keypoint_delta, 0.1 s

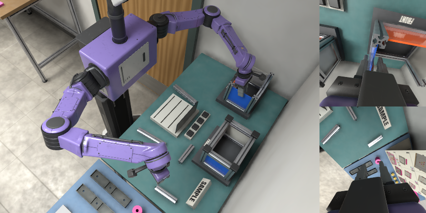R -1 941 287, 1 100 0, 53 0 -84, 38. L 451 1074 776, 19 97 -15, 62 0 78, 28. Base. Camera 1239, 1 84 54, 100 -1 0

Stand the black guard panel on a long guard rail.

R500500500 L493463497503500506499500498 B500500500
